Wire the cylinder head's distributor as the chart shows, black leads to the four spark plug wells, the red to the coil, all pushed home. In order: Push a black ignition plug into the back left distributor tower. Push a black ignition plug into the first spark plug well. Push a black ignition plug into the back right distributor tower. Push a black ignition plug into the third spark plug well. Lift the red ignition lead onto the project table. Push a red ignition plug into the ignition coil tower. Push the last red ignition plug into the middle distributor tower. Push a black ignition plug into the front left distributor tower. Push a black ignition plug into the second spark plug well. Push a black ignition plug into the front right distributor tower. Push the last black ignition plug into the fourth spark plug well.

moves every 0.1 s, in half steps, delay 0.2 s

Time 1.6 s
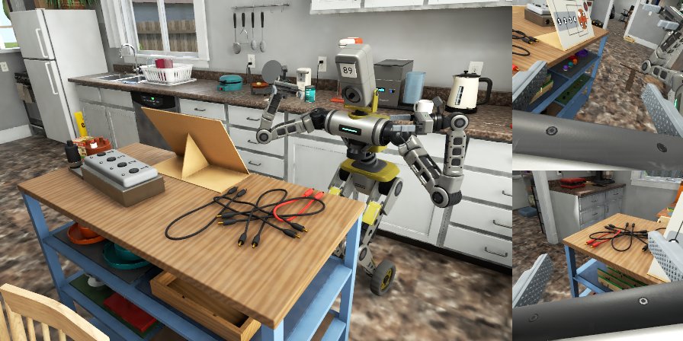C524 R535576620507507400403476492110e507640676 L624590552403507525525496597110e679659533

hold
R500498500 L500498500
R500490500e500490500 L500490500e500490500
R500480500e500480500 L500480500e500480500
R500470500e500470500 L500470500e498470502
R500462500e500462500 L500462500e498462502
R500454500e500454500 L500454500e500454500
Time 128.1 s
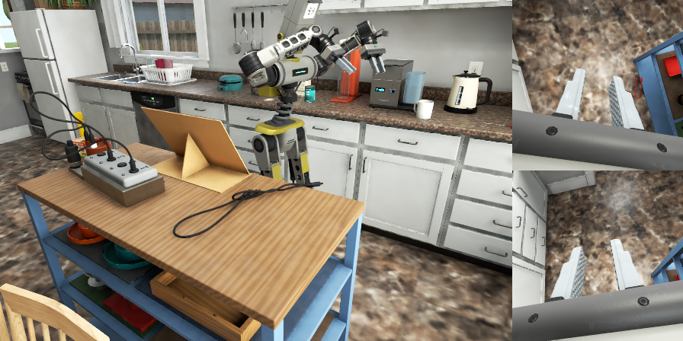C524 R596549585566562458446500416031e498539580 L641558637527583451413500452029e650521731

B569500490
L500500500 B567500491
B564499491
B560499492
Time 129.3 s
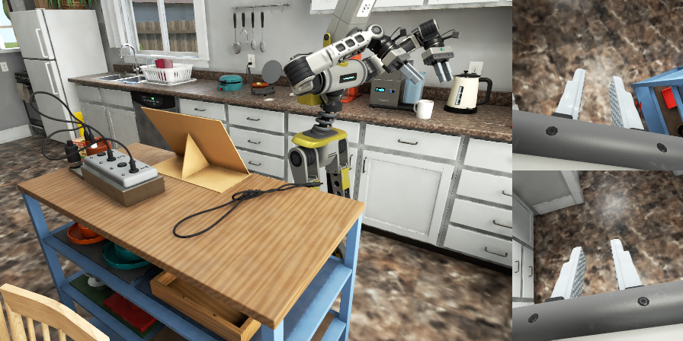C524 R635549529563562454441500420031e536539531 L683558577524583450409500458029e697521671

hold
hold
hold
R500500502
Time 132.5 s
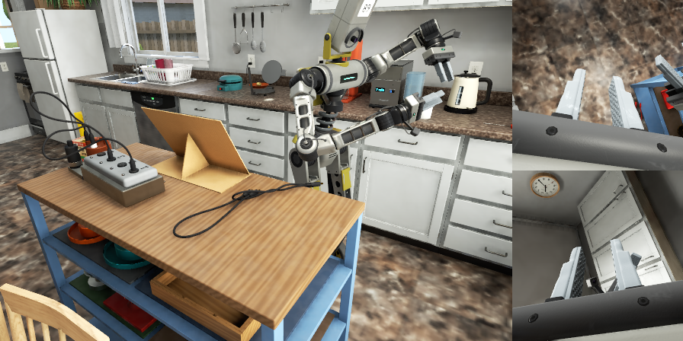C524 R666568548593462503527571565031e547613549 L683558577524583449409500458029e698522670

R435672397597542509500
R418690415599544511500
R404700438599546511500
R393702465597546509500
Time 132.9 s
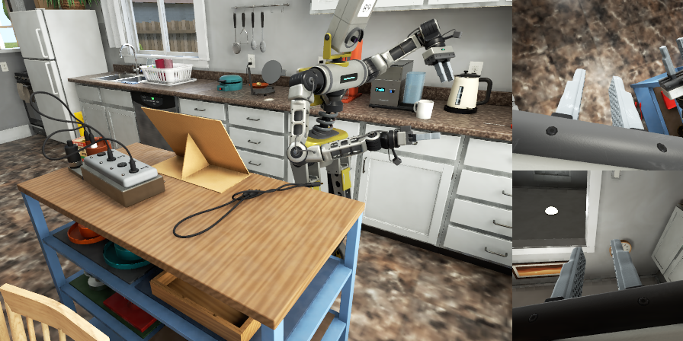C524 R656600524588484455547523585031e539625565 L683558577524583449409500458029e698522670

R383698490593546508500
R377686515587548510500
R375670537581546511500
R380652553573544510500
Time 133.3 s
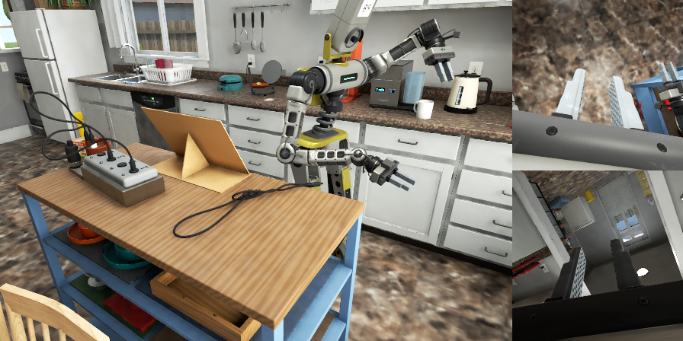C524 R633643515568532434573472562031e530629580 L683558577524583449409500458029e698522670

R387630564567542510500
R396610570559538511500
R406590571551534512500
R420572567543530510500
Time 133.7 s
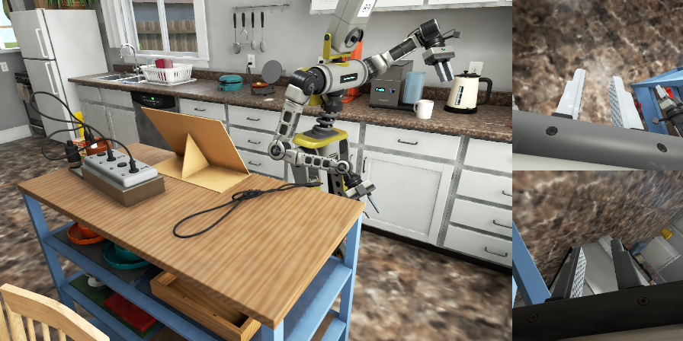C524 R608676526543572445589456513031e522630593 L683558577524583449409500458029e698522670

R433554560537524509500
R446542551529520507500
R459530540521514506500
R474518526514510505500
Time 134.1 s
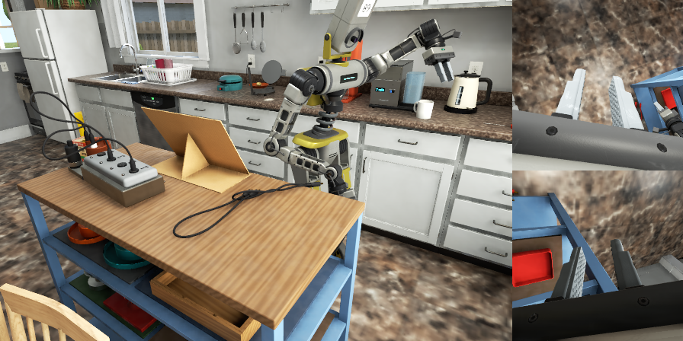C524 R590692540527590465591464480031e518628601 L683558577524583449409500458029e698522670

R485508513
hold
hold
R502500498500500500500
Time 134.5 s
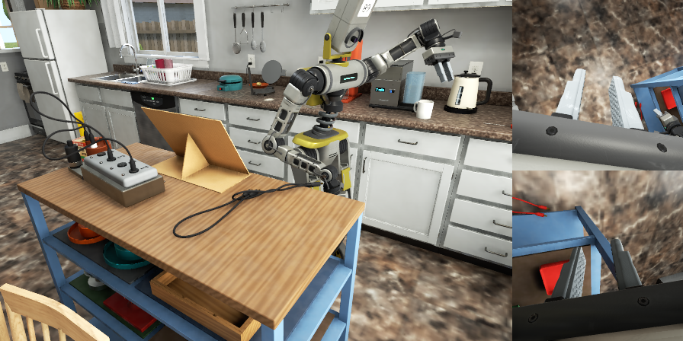C524 R583697546522594473590470468031e516628604 L683558577524583449409500458029e698522670

hold
R496502502
R486506505502504502500
R473512508504510504500
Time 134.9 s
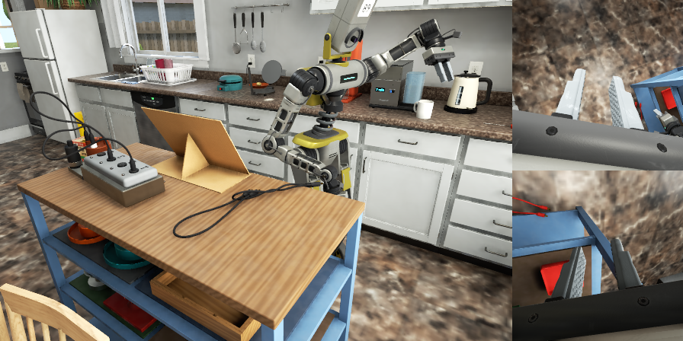C524 R583697546522594473590470468031e516628604 L683558577524583449409500458029e698522670

R453522516505514506500
R436532524507520507500e478486524
R420538527509524507500
R412542528509526509500
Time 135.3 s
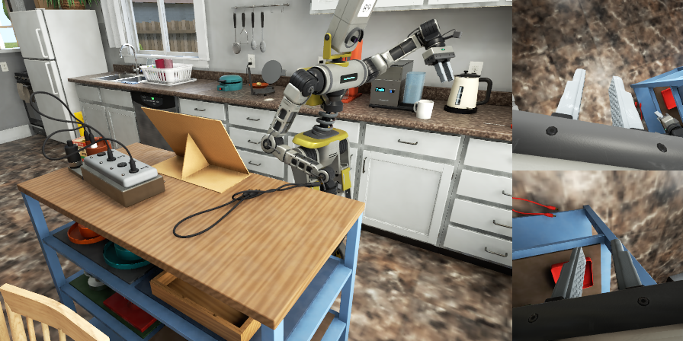C524 R577700548518595474589473462031e515627607 L683558577524583449409500458029e698522670

R410544532511528509500
R410544532511528511500
R408544532509528511500
R410542532509528509500
